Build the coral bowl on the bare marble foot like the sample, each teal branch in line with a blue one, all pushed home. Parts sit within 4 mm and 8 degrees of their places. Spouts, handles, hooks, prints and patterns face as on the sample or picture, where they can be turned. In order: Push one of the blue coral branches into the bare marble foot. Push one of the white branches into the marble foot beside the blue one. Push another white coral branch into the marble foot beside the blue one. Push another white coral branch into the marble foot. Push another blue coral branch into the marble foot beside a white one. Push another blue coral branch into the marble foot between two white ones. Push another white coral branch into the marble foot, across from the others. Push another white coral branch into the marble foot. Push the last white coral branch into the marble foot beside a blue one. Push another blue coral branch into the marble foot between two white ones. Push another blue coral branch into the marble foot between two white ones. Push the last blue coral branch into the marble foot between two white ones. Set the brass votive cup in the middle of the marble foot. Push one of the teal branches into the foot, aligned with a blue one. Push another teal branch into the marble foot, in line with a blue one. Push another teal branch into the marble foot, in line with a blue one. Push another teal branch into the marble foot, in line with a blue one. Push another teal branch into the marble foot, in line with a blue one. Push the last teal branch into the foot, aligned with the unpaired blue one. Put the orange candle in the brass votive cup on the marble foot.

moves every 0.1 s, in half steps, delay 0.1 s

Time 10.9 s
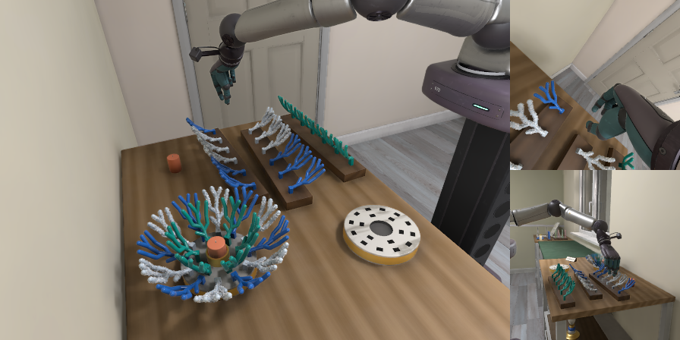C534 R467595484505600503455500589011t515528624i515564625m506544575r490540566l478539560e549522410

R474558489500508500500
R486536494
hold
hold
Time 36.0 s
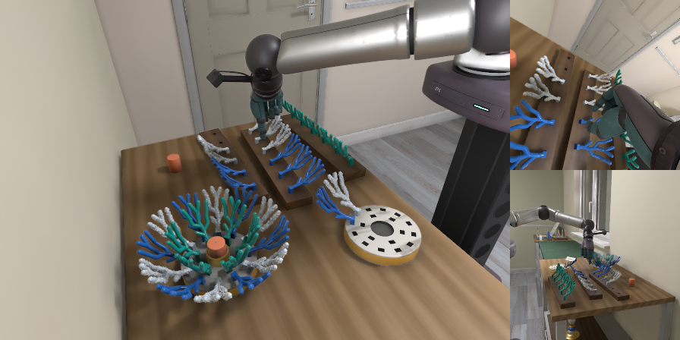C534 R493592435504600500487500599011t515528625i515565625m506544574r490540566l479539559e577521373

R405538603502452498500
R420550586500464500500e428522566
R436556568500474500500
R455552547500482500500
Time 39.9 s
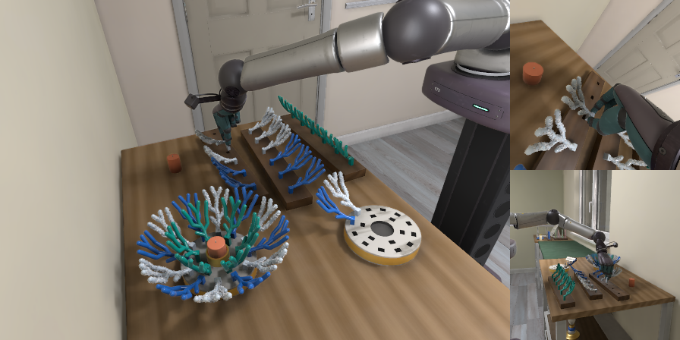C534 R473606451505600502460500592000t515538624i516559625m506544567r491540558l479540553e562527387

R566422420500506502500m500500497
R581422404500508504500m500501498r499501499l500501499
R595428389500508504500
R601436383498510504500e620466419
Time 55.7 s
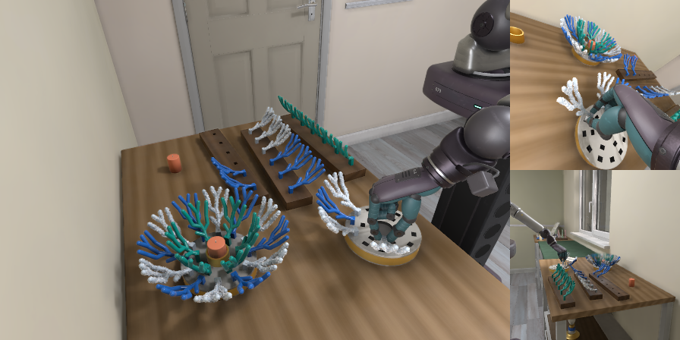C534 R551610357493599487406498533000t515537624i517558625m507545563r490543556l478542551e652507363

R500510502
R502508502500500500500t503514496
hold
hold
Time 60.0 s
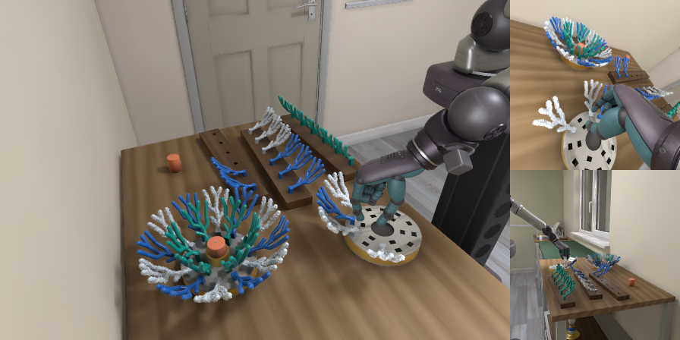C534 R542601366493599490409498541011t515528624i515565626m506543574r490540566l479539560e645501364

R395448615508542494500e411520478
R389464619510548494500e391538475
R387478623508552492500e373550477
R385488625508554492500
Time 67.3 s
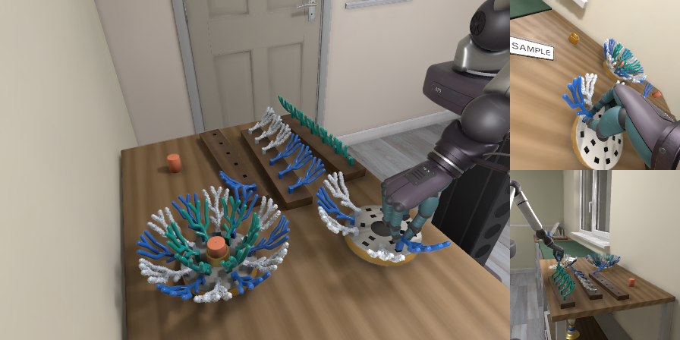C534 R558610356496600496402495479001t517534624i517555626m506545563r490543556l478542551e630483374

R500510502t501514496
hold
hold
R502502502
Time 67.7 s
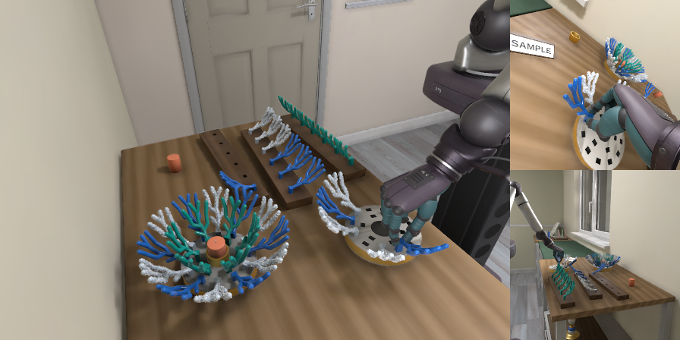C534 R558611356496600496402495479001t517534624i517555626m506545563r490543556l478542551e629484373

hold
hold
R502506502t502521492i503479491
R502512502t503524490i504476489
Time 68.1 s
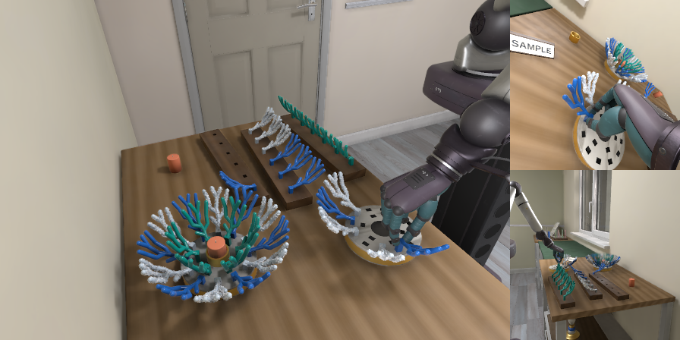C534 R558611356496600496402495479001t517534624i517555626m506545563r490543556l478542551e629484373

R502520502t503525489i504475488
R502528504t503525490i505474488
R502536504
R502538504
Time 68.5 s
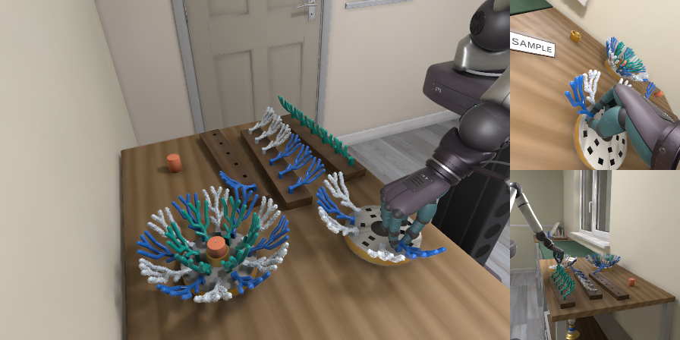C534 R558614356495600495402494479000t516536624i516555626m506545563r490543556l478542551e627486372

R502536502
R502532502
Rt501523491i505473487
hold
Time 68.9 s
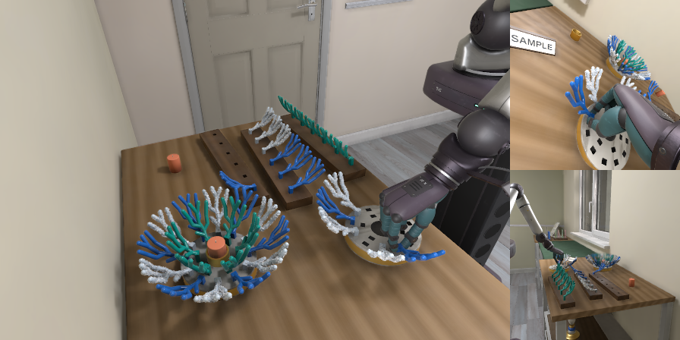C534 R558615356495600495402494479000t516536624i516555626m506545563r490543556l478542551e626487371

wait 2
R502512504
R502498504t502518494i504479491
R502494504t500506498i501493497
Rt500499500i500501500
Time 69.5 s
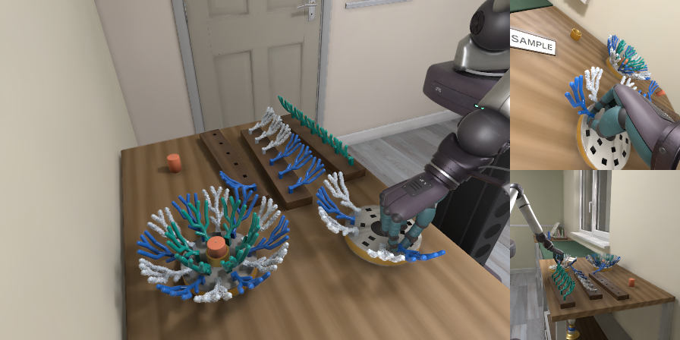C534 R558615356495600495402495479000t516535624i516555626m506545563r490543556l478542551e627487371

Rt500497500i500503500
Rt500496500i500504500
hold
hold
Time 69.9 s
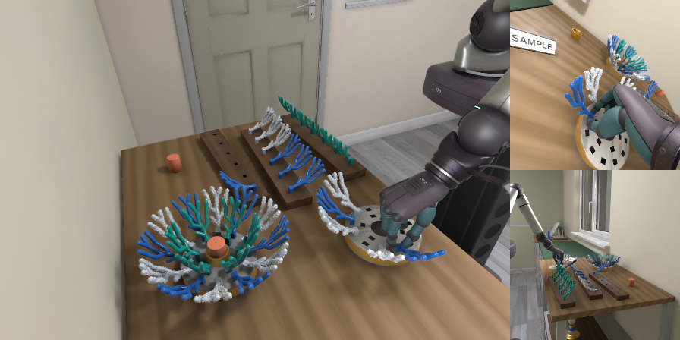C534 R558615356496600496402495479006t516532624i516559626m506545563r490543556l478542551e627487372

Rt500501500i499504500m500498503r500498504l501498502
Rm500499503r500499503l500499503
Ri499502500m500499508r500498507l501498505
Rt499500501m500501505l500499504
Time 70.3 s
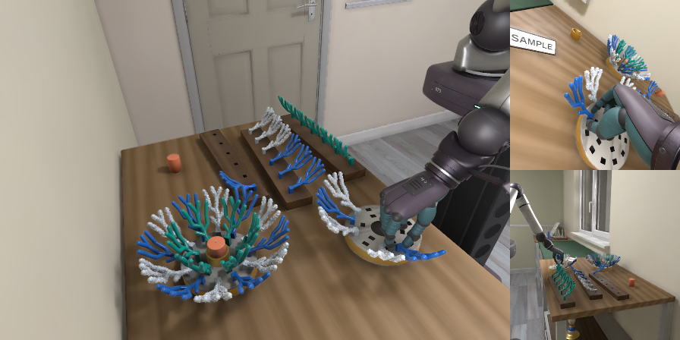C534 R558615356496600496402495479007t516532624i515562626m506544566r490542559l478541553e627486371

Rm500500503r500500504
Rm500500502r500500502l500500502
Rm500500502r500500502
Rm500500502
Rm500500502l501500501
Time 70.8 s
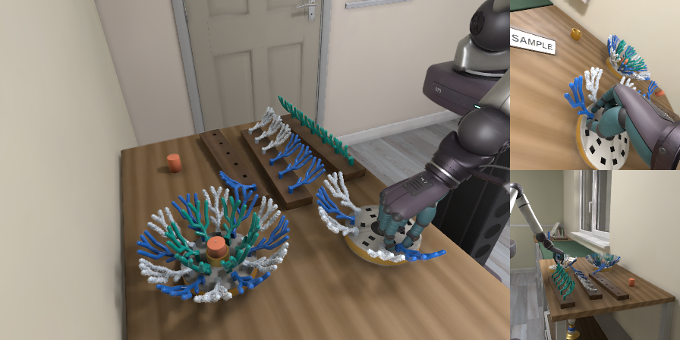C534 R558615356496600496402495479007t515531625i515563626m506544572r490541565l478540558e627486371

R500490502
R500480504t500497500i500503500
R494456508500502500500m500500501l500500501
R484434516500508500500r500499501
R467414531500518500500m500500501
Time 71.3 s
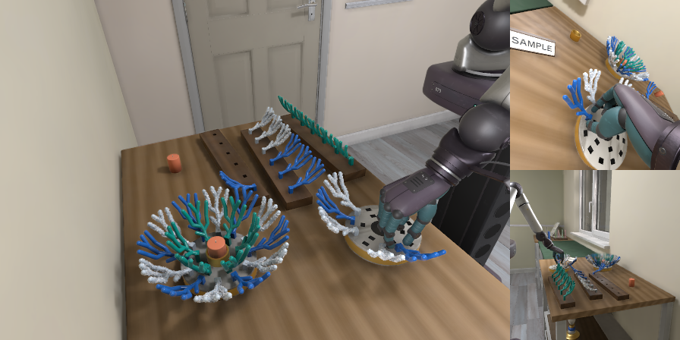C534 R558611357496600496402495479010t515529625i515565626m507544573r490541565l479540559e630483374

R451402545502530498500r500500501
R428408564504546498500
R406424579504560498500
R387448595504574498500
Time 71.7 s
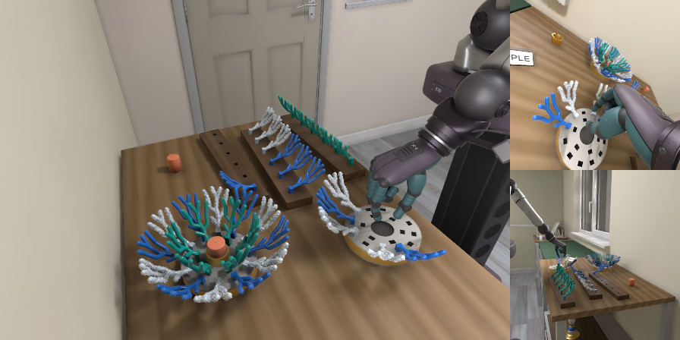C534 R549597364496600498400496497011t515529625i515565626m507544574r490540566l478540559e639483375

R373468606504584498500
R365484614504592496500
R363494616504596496500
R363498618504596494500
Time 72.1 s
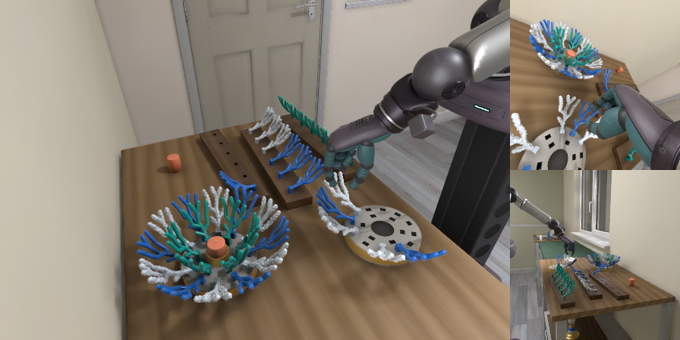C534 R529592380498600501409498540011t515529625i515565626m507544574r490540566l478540559e632502362

R365504618504594494500
R373516614504586494500
R385532605502574494500e330598515
R404548589502558496500e359586524
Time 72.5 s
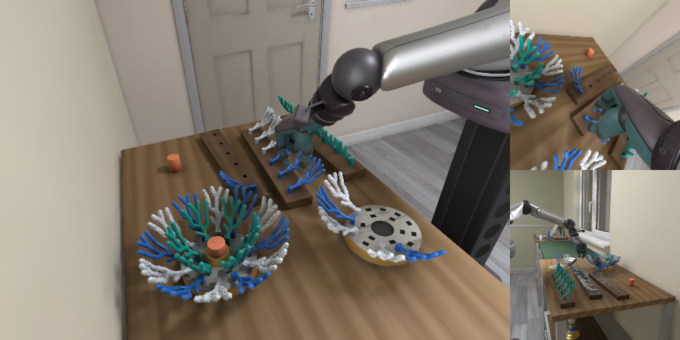C534 R508593397502600503439499579011t515529625i515565626m507544574r490540566l478540559e607519359

R424558572500542498500
R447554551500526498500
R465544535500516500500
R481528521
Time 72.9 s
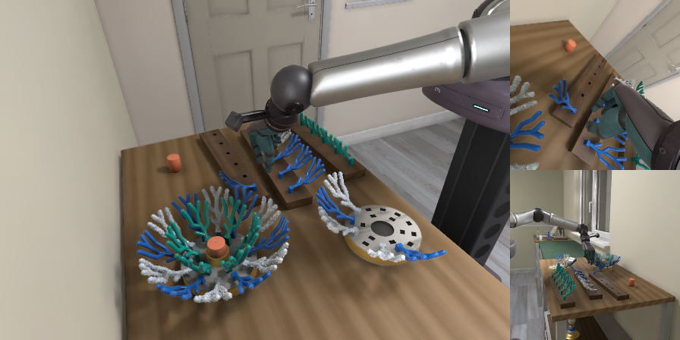C534 R496601408505600502459500591011t515529625i515565626m507544574r490540566l478540559e591528363

hold
hold
hold
hold
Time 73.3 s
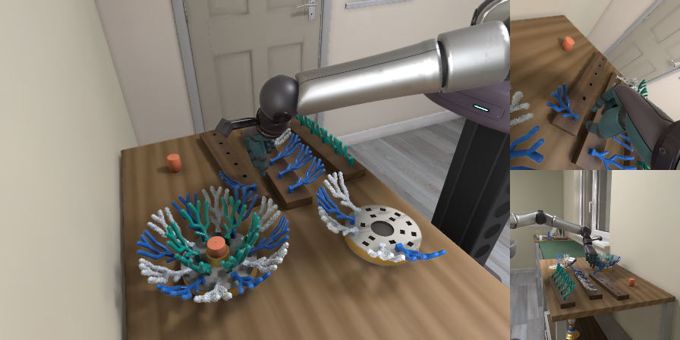C534 R495604409505600503461499592011t515529625i515565626m507544574r490540566l478540559e589530364

R498506500
R494512498498498500500
R488526494
R484538494
R486546494
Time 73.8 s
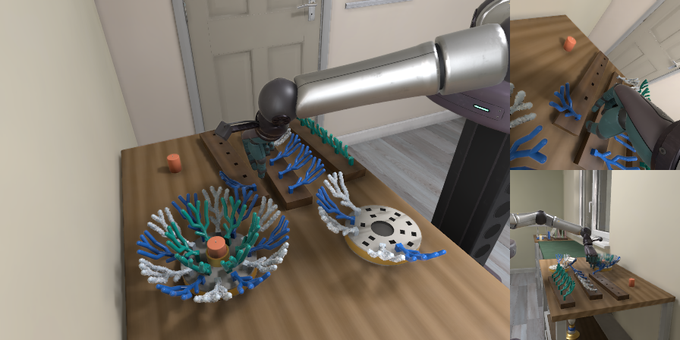C534 R493607409505600502460500592011t515529625i515565626m507544574r490540566l478540559e588532365

R488546494500498500500t500506500i500493500
R494538496
R496528498t500506500i501492500
R500516502t500506499i501492499
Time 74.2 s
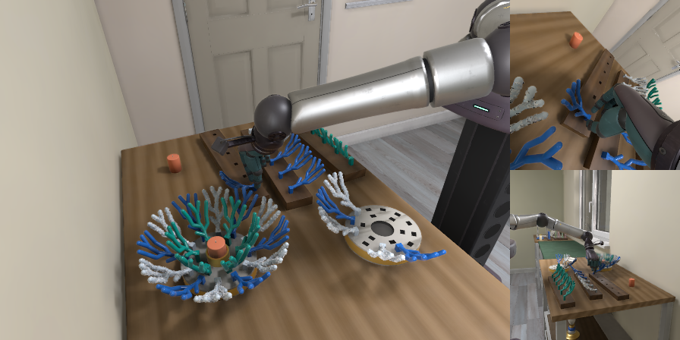C534 R491614407505600502459500591004t515533625i515560626m507544574r490540566l478540559e586536365

Rt500501499i501493499
Rt501505498i501495498
Rt502510497i502490496m500500498r500500497l501500498
Rt502516495i503486494m500500497
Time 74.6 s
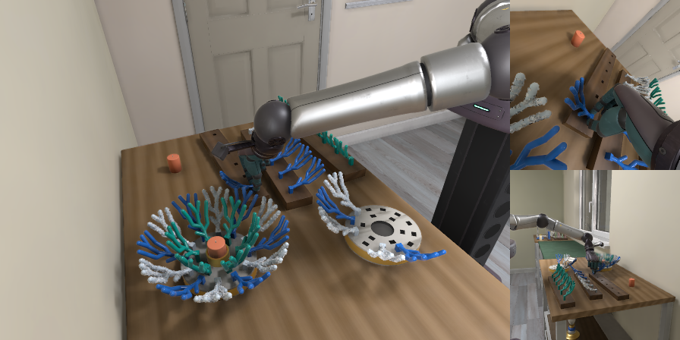C534 R491615408505600502459500591001t515534624i516556626m507544574r490540566l478540559e586536365

Rt502516495m500500497r500500497l501500497
Ri502486495m500500497r500500497
R500496502m500500497r500500497l501500498
R500488502m500500497r500500497l500500498
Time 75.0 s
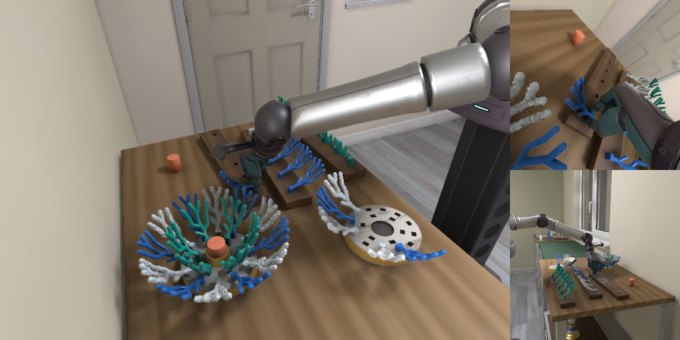C534 R491615408505600502459500591000t515535624i517556626m507544570r490540562l479540556e586536365

R500474502e506490498
R502458502m500500497r500501497l500500498e506480498
R510440496e514472494
R518428490498498500500m500500497r500501497l500501498e526462489
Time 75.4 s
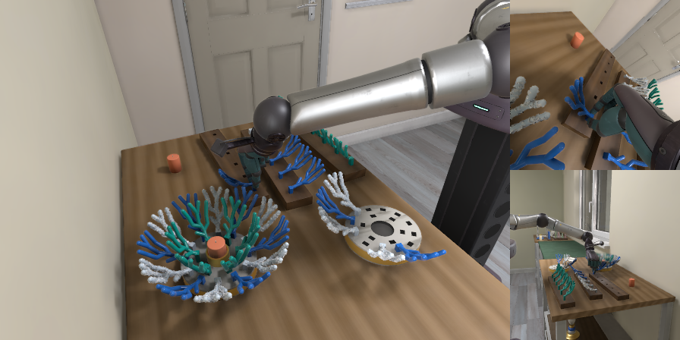C534 R491611407505600502459500591000t515535624i516556626m507544567r490541559l479540554e587533365

R533416475498496502500
R551408459500494504500m500500497r500501498l500501498
R574408440500492504500
R592412423500488504500
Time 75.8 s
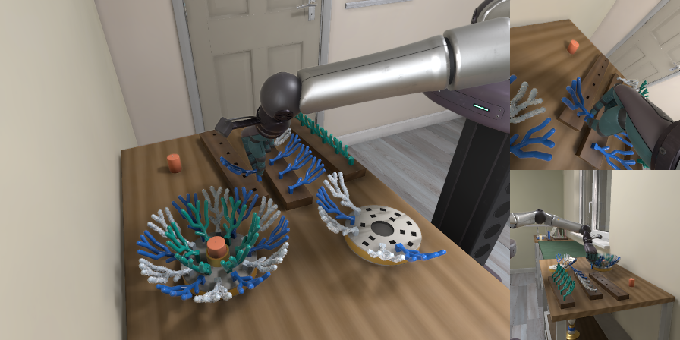C534 R496598403503600502457500590000t515535624i516556626m507544564r490541557l478541552e596525361

R608428411498484506500m500501499r499501499l500501499
R617444405498480508500e653464474
R623470401496478508500e659482480
R621494401496478510500e656496488
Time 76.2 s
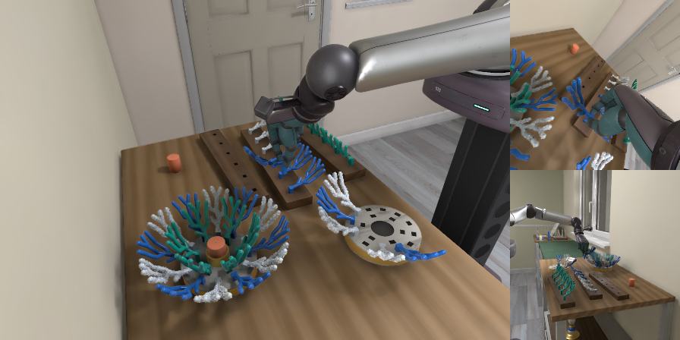C534 R513587389500600501450499586000t515535624i516556626m507545562r490542556l478542551e619518357

R615520405496480508500e642512494
R608542413498482508500e626522501
R596564423498486504500e606534503
R586578432498490504500e588546504
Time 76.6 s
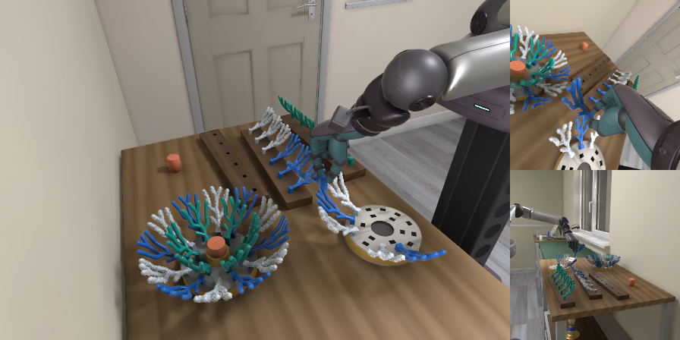C534 R530590374495600499441497580000t515535624i516556626m507545562r490542556l478542551e640521356

R572580440498494502500
R563574450498496502500
R549560463498496500500
R535544475
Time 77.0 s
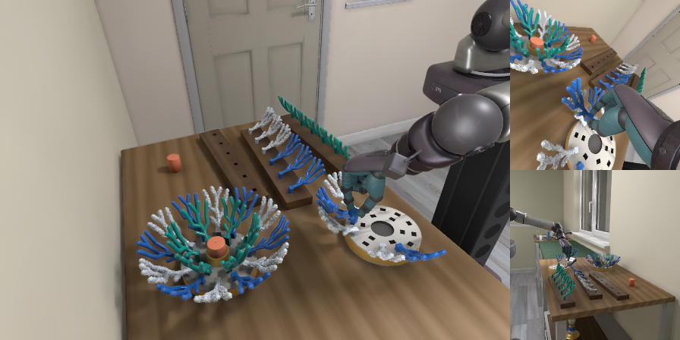C534 R541603364493600498438497578000t515535624i516556626m507545562r490542556l478542551e650528357

R522526485500498500500
hold
hold
hold
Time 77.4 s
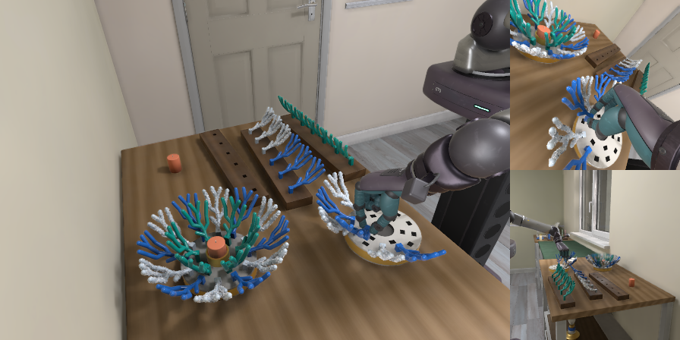C534 R545607361493600498437497577000t515535624i516556626m507545562r490542556l478542551e651530357

hold
R500502502500498498500t503514495r500501500
R498506502
R498510502500496496500
R498514502
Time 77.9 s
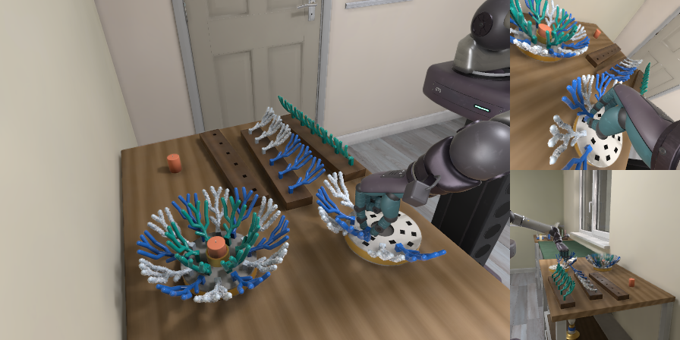C534 R545608361494600498436497577000t516536624i516556626m507545562r490543556l478542551e651530357

R500514502
R500514502
R502512502
R502510502
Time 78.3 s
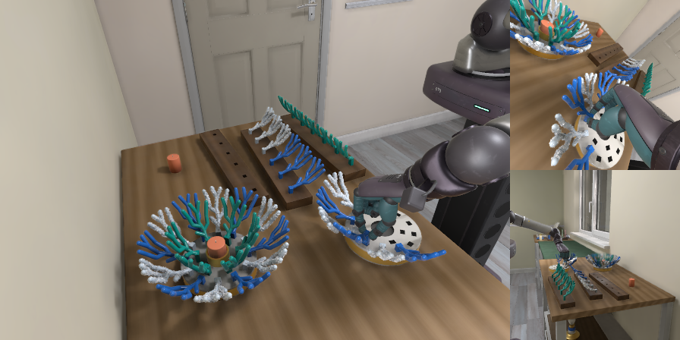C534 R545610361495600499435498576000t516536624i516556626m507545562r490543556l478542551e650531357

hold
hold
hold
R502508502t502516495i503482493
R502514502t503523491i504475488
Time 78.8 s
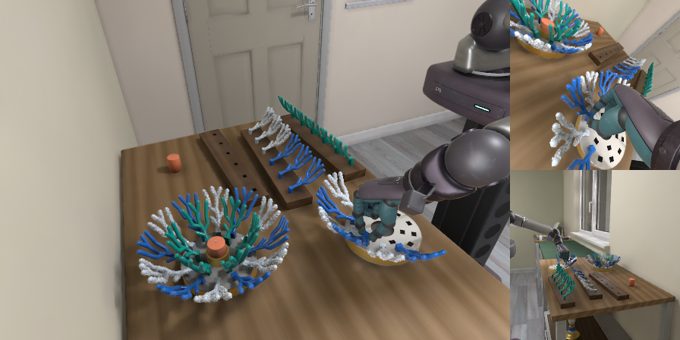C534 R545611361495600498435498576000t516536624i516556626m507545562r490543556l478542551e650531356

R502522502t503524491i505475488
R502528502t503524490i504474487
R502534502i504475488
R502538502e500528498
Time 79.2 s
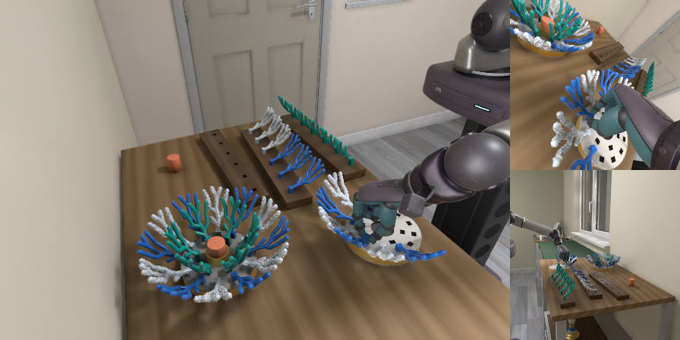C534 R545613361495600498435498576000t515536624i516556625m507545562r490543556l478542551e650532356

R502538502
R502534502
hold
R502530502
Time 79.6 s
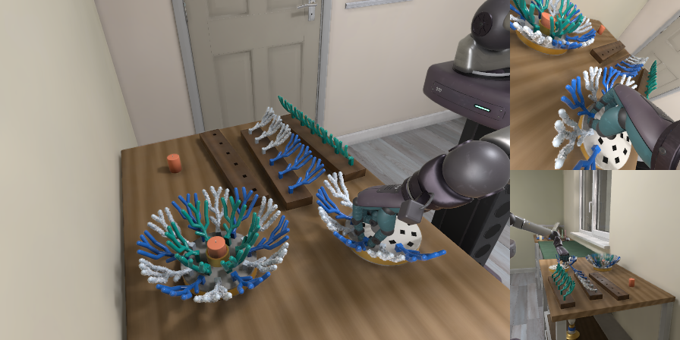C534 R545615361494600498435497576000t515536624i516556625m507545562r490543556l478542551e650534356

hold
hold
R502512502
R504498502t502519493i504481492
R502494502t500506498i501493498
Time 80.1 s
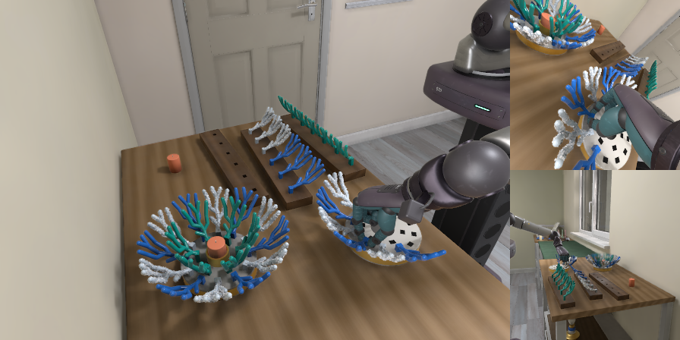C534 R545615361494600498435498576000t515536624i516556625m507545562r490543556l478542551e650534356

R502496502t500499500i500501500
Rt500497500i500503500
Rt501496500i500503499
Rt500497500
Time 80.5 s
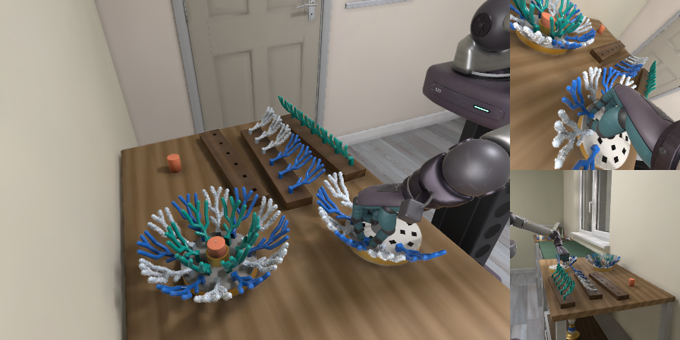C534 R545615361495600498435498576004t515533624i516559626m507545562r490543556l478542551e650533356

Rt500499500
Rt500501500
hold
Ri500502500m500500502r500499501l500499501
Rt500499500r500499502
Rm500499507r500498506l501498505
Ri499501501m500497506r500499504l501499504
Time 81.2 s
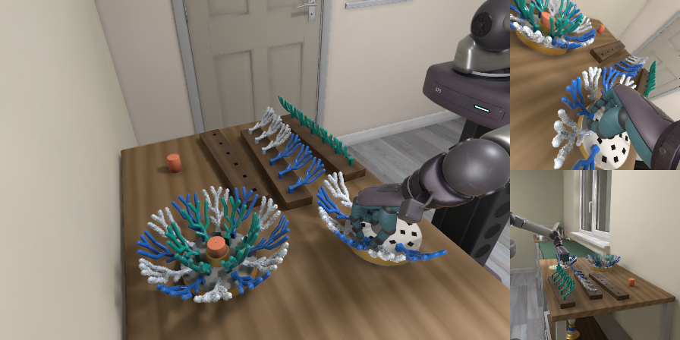C534 R545615361495600498435498576006t515532624i516561625m507545564r490542557l478541552e650533356

Rt500499501m499499507r500497504l501499506
Rm499500505r500498503
Rr500499503l501499503
R502490502
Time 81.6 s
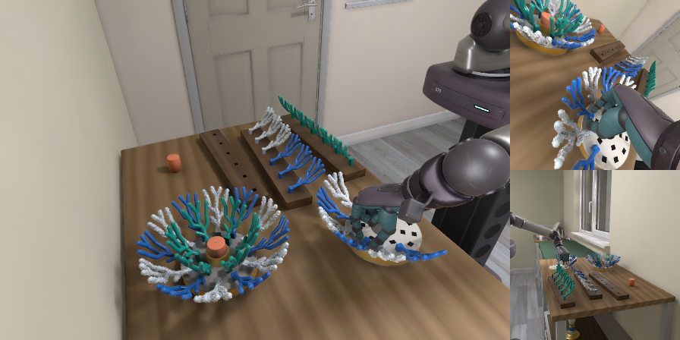C534 R545615361495600498435498576006t515532624i515562626m506543572r490539563l478540558e650533356

R500480504t500496500i500503500m500500501
R496460512500494500500r500501502l500500501
R489440526500488500500
R477420547500476500500t500499500e502432510
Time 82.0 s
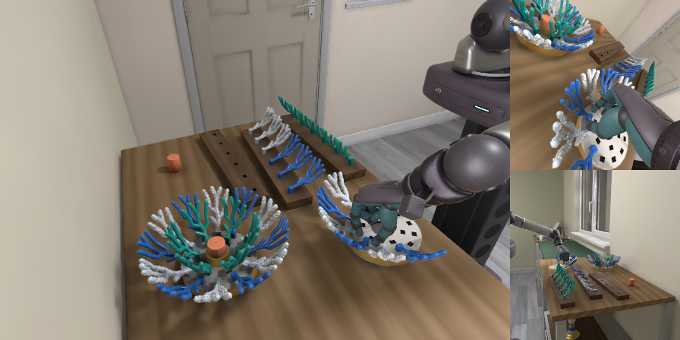C534 R545611362495600499434498575011t515528625i515564626m506543574r490540565l479539559e650529357

R468408567500464500500e490404516
R457410591500448498500e467370525
R449422607502436498500m500500501
R447446612502430498500
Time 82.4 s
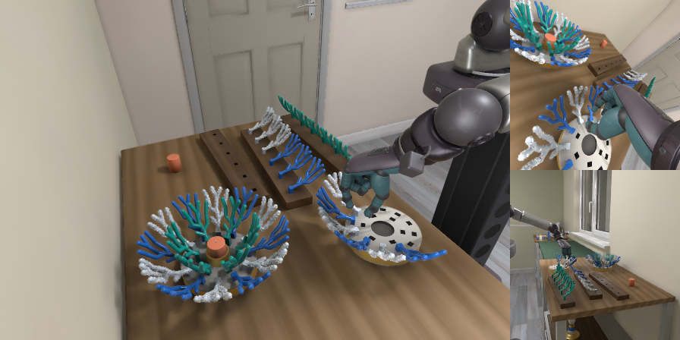C534 R539598371497600497420499560011t515528625i515565626m506543574r490540566l478539560e646511360

R451470605504430500500
R457484595504436500500
R462490581504444502500
R468492567502452502500
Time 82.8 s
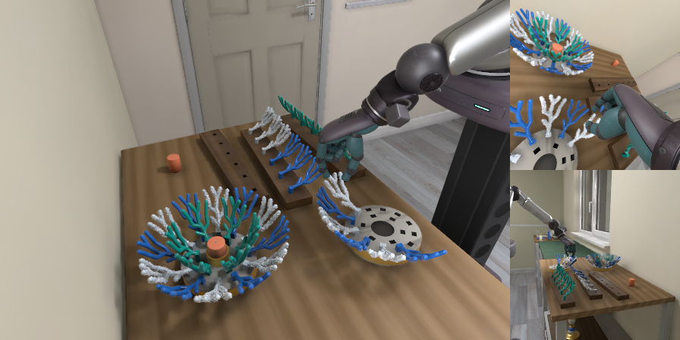C534 R532593388500600498404500528011t515528625i515565626m506543575r490540566l478539560e621480377

R474492557502458502500
R473492551500460502500
R473492549500460502500e393444669
R471492551500460502500e405460669
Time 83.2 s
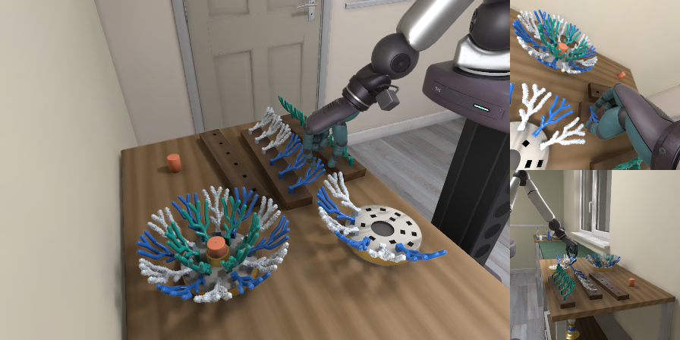C534 R527593397500600499400500505011t515528625i515565626m506543575r490540566l478539560e601466402

R471492553500460502500e418474662
R473492553498460502500e432486654
R474494555498460502500e442494650
R474496555498460500500e450504651
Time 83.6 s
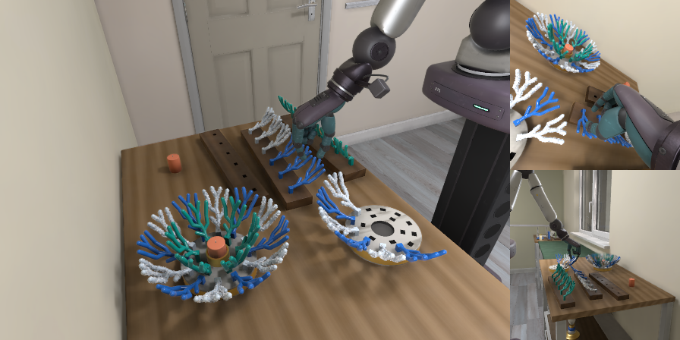C534 R523592404500600500401500483011t515528625i515565626m506543575r490540566l478539560e589463426

R472498559500458500500e456514659
R470498563500456500500
R468496565500456502500
R468496567500456502500
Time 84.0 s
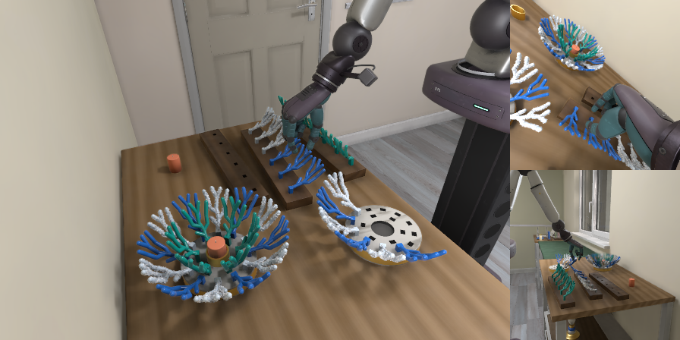C534 R518593413500600500408500461011t515528625i515565626m506543575r490540566l478539560e583466450

R464496573500452502500
R460496581500448502500
R455494591500444502500e512616710
R445492606500434504500e520644704
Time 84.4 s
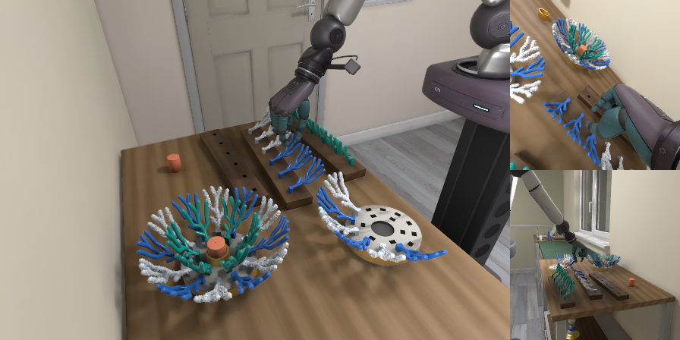C534 R513593424500600501422501438011t515528625i515565626m506543575r490540566l478539560e582478481

R437492624500422504500
R430494640500412504500
R428496652500408504500
R428500654500404504500
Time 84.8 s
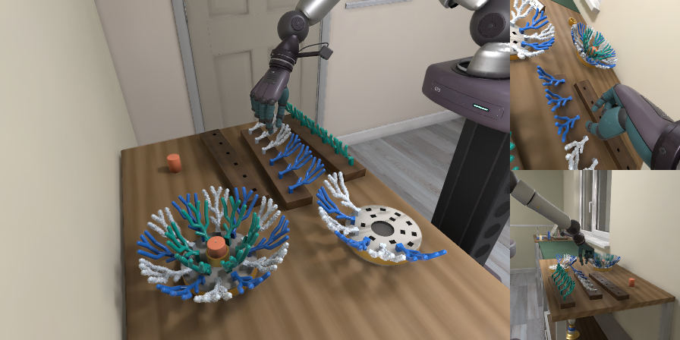C534 R502592442498600502454500411011t515528625i515565626m506543575r490540566l478539560e583504506

R430502652500402504500
R434510642500408502500
R441522626500416502500
R455538597500432500500
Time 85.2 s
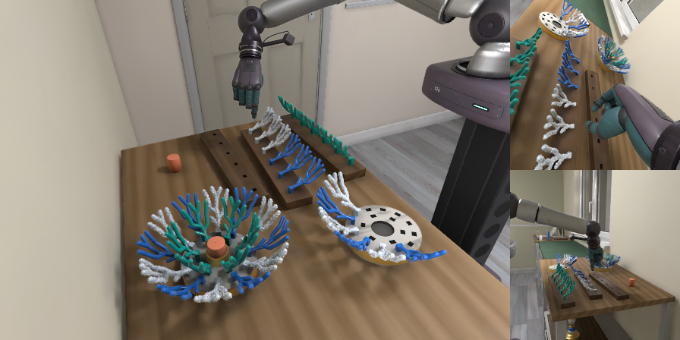C534 R490593466495600500502500400011t515528625i515565626m506543575r490540566l478539560e572524505

R470552569500450500500
R483554540502468500500
R493550520502482500500
R498536508
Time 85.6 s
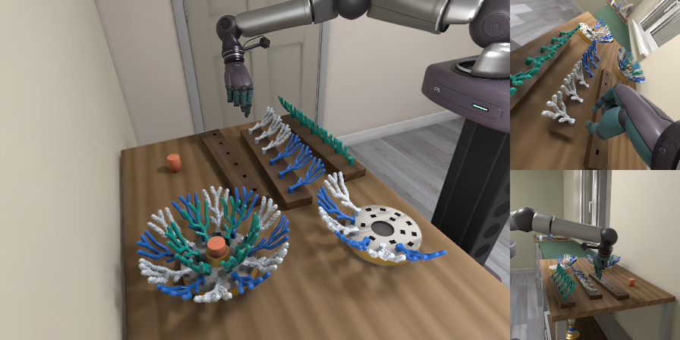C534 R485600478495600498528499404011t515528625i515565626m506543575r490540566l478539560e562534496

hold
hold
hold
hold
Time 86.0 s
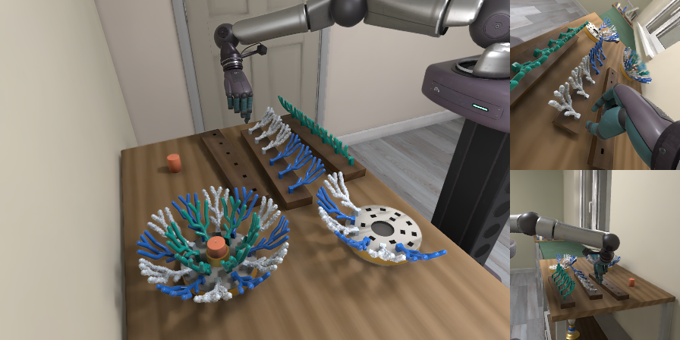C534 R485604478495600498531499405011t515528625i515565626m506543575r490540566l478539560e561536495

hold
R502498498
hold
R504498494
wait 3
